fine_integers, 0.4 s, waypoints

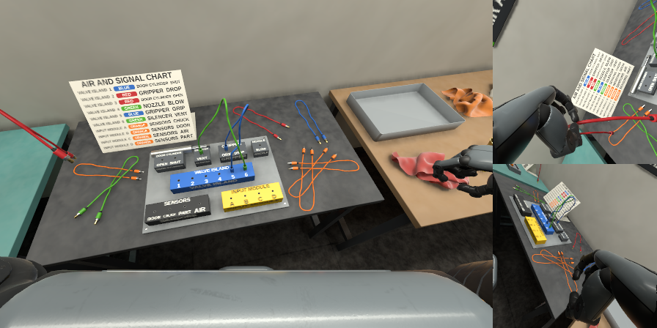R 325 -475 311, 1 -1 -100, 77 64 0, 10, tips 17 28 108, 26 65 109, 6 43 75, -13 40 66. L 448 544 462, 5 32 -95, -99 15 0, 0, tips 17 -36 108, 24 -52 110, 6 -45 64, -14 -43 56. Base. Head 0 57. Camera 119 0 715, 54 0 -84, 0 -100 0
32507,-47471,31147,13261,28330,-35,991,1683,2758,10776,2557,6453,10869,560,4344,7525,-1311,4026,6640,44801,54404,46180,-18733,21762,3106,0,1745,-3605,10809,2435,-5191,10952,560,-4488,6361,-1354,-4255,5621,0,0,0,-6,9994

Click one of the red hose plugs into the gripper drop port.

32560,-47441,31148,13230,28324,-13,1033,1746,2812,10733,2546,6441,10862,560,4345,7536,-1330,4089,6616,44621,53143,49910,-18659,21650,3250,0,1857,-4336,10487,2341,-4465,10489,560,-4496,6363,-1343,-4259,5614,0,0,4,-5,9988
